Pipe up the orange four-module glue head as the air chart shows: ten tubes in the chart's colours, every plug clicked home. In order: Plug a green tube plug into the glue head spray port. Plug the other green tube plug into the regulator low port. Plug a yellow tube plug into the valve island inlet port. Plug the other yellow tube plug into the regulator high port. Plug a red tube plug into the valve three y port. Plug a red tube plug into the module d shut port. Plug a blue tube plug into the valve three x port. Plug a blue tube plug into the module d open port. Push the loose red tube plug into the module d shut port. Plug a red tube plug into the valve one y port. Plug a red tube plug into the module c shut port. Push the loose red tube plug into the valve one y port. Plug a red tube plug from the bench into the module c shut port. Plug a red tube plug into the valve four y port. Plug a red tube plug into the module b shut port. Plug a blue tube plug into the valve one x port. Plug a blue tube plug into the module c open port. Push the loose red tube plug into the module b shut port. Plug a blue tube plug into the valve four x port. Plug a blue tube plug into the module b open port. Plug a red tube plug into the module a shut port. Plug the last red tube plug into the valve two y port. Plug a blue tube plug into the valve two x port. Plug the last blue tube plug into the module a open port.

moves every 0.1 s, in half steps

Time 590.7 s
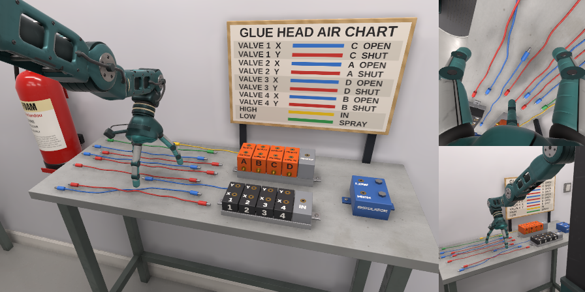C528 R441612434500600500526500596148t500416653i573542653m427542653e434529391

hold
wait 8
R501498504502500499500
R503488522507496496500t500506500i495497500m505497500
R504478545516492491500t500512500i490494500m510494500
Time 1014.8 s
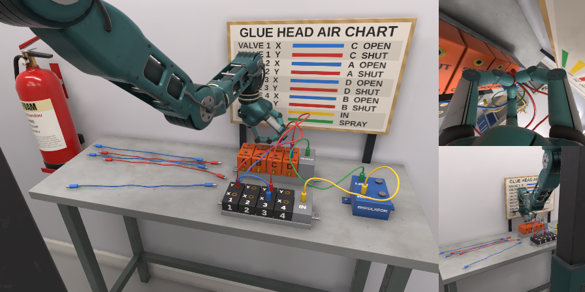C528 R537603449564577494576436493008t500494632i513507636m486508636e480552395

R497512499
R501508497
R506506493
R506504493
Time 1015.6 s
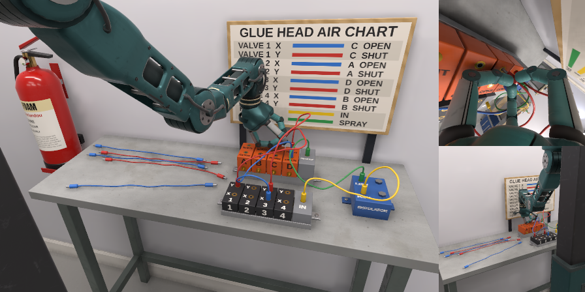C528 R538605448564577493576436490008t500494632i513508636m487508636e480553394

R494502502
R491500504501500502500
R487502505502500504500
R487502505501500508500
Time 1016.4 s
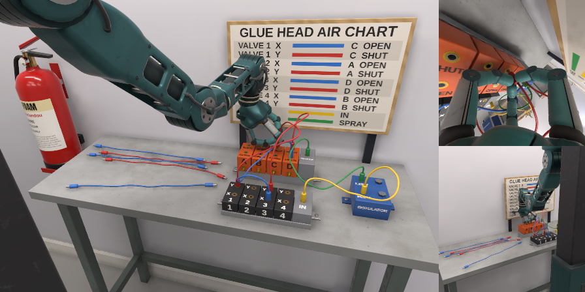C528 R534605449557582494581443489008t500494632i513508636m487508636e481552394

R496504500501500508500
R498504501
hold
hold
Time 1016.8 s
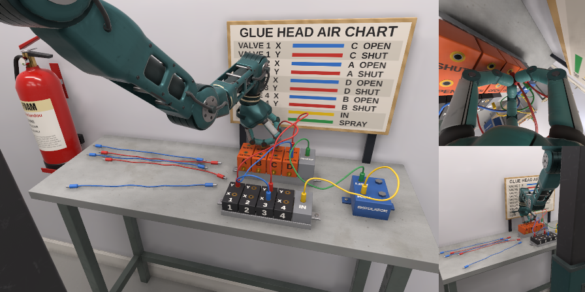C528 R533606449554584495583445489008t500494632i513507636m487508636e481552394

hold
hold
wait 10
R502504499499500503500
R502506499500500511500
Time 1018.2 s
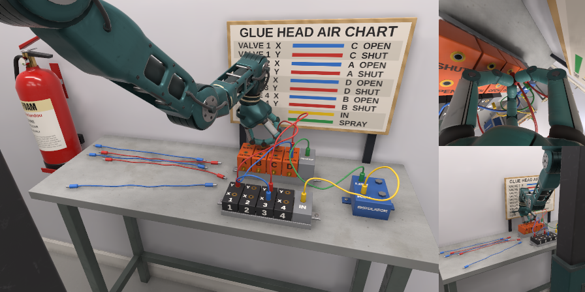C528 R533606449554584495583446489008t500494632i513508636m487508636e481552395

R504508498501502519500
R504508498504502524500
R502506499503500527500
R500504500502500525500
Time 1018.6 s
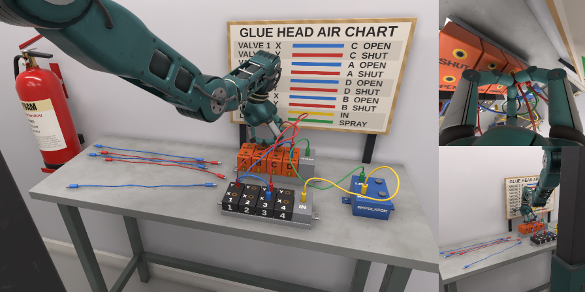C528 R533607449541591496590459488008t500494632i513508636m487508636e487547396

R500502500503500523500
R500502500502500514500
hold
R500502500
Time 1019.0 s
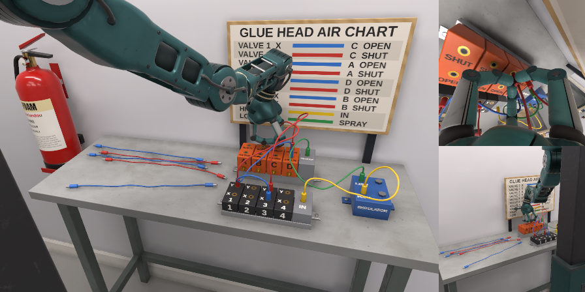C528 R533607449531595497594469487008t500494632i513508636m487508636e491543397

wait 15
Rt500499501i491495494m509495494
Rt500495503i496498497m504498497
Rt500490504i501501500m499501500
Rt500489504i503502501m497502501
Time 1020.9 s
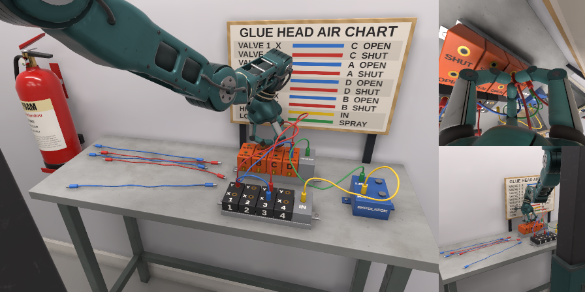C528 R533607449531595497594469488013t500487635i513508636m486508636e491543397

Rt500492502i504502501
hold
Ri501501500
hold
R500498500502502504500
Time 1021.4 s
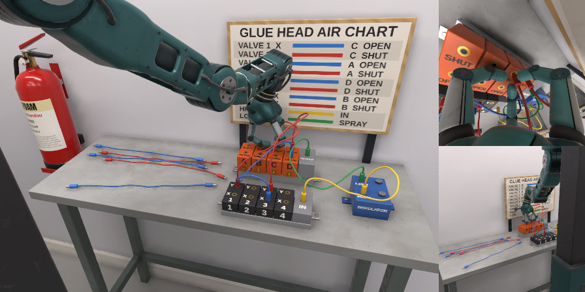C528 R533607449531595497594469487021t500481636i516509637m484509637e491543397

R503496501505504507500
R506496500508506508500
R506496498508506510500
R506498498508508510500
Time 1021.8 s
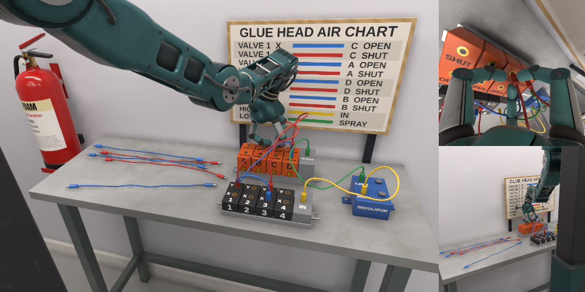C528 R534606449525597500595475483021t500481636i516509637m484509637e493543395

R504496498508508510500
R504496500508506510500
R506496500508506510500
R506496500508506508500
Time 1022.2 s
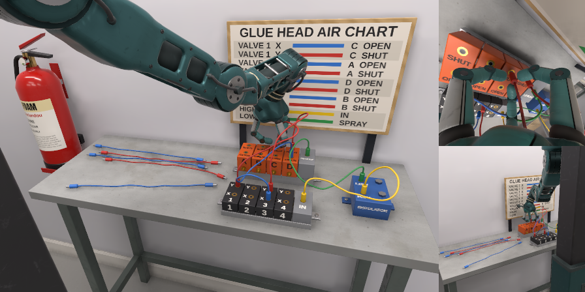C528 R535606449519598505596483477021t500481636i516509637m484509637e496542394

R506496498508508508500
R504498498508506508500
hold
hold
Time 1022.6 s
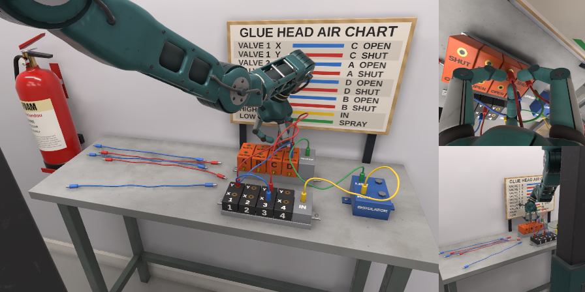C528 R535605449515599509595488472021t500481636i516509637m484509637e497542392

hold
R500500500t500505500i496497500m505497500
hold
Rt500505500i496497500
Rt500504500i495497500m505497499
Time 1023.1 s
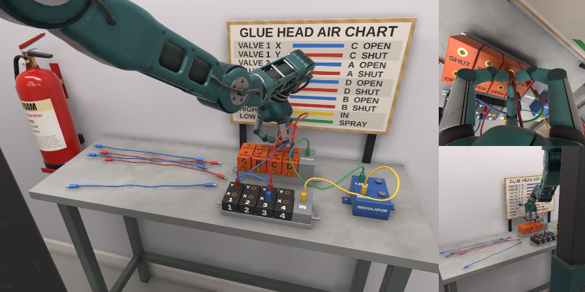C528 R535605449515599509595488472012t500486636i513507637m488507637e497542392

Rt500504500i495497500m505497499
Rt500504500i500500499m500500499
Rt500504497i493496495m507496495
Rt500509493i486492489m514492489
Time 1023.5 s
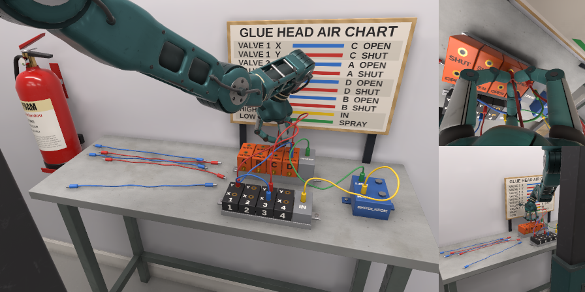C528 R535605449515599509595488472009t500489637i512507637m489507637e497542392

Rt500513490i481489485m519489485
hold
R501502502
R503506501
